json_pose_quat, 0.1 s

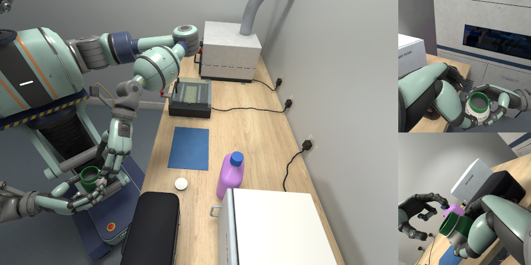R 425 10 182, -17 98 -10, 98 17 -7, 53, tips 13 12 124, 23 80 125, 6 81 125, -10 43 56. L 432 53 246, -14 -63 -77, -97 22 0, 66, tips 15 -7 124, 23 -87 125, 6 -88 126, -10 -41 61. Camera 804 54 697, -47 48 -74, 67 74 5
{"right": {"position": [0.425, 0.010, 0.182], "rotation": [0.527, -0.497, -0.552, -0.413], "gripper": 0.053, "thumb": [0.013, 0.012, 0.124], "index": [0.023, 0.080, 0.125], "middle": [0.006, 0.081, 0.125], "ring": [-0.010, 0.043, 0.056]}, "left": {"position": [0.432, 0.053, 0.246], "rotation": [0.267, 0.585, -0.735, 0.215], "gripper": 0.066, "thumb": [0.015, -0.007, 0.124], "index": [0.023, -0.087, 0.125], "middle": [0.006, -0.088, 0.126], "ring": [-0.010, -0.041, 0.061]}}

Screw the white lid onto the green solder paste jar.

{"right": {"position": [0.425, 0.010, 0.183], "gripper": 0.038, "thumb": [0.019, 0.059, 0.109], "index": [0.021, 0.055, 0.119], "middle": [0.005, 0.057, 0.118]}, "left": {"position": [0.431, 0.100, 0.248], "rotation": [0.221, 0.622, -0.727, 0.187], "gripper": 0.080, "thumb": [0.015, 0.000, 0.124], "index": [0.023, -0.094, 0.125], "middle": [0.006, -0.096, 0.126], "ring": [-0.010, -0.040, 0.065]}}
